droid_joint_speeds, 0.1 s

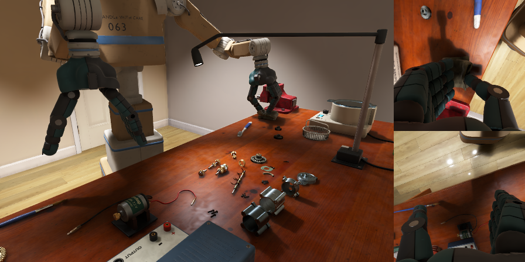R joints 52 14 58 16 -108 -82, 661 -242 888, 0 0 -100, 0 100 0, 156, tips 0 -96 181, 43 93 184, 14 93 184, -14 93 184, -43 93 184. L joints -2 56 104 48 -88 46, 408 527 814, 14 10 -98, -81 -56 -17, 25, tips 0 27 180, 43 -24 184, 14 -24 184, -14 -24 184, -43 -24 184. Torso joints 527. Camera 1247 -300 1094, -83 46 -33, 48 87 0

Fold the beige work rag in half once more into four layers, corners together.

[-0.01, 0.00, 0.02, 0.00, -0.01, 0.00, 0.00, 0.000, 0.000, 0.000, 0.000, 0.000, 0.000, 0.000, 0.000, 0.000, 0.000, 0.000, 0.000, 0.000, 0.000, 0.000, 0.40, -0.12, -0.52, 0.20, -0.44, -0.32, 0.83, 0.000, 0.000, 0.000, 0.000, 0.000, 0.000, 0.000, 0.000, 0.000, 0.000, 0.000, 0.000, 0.000, 0.000, 0.000, 0.000]
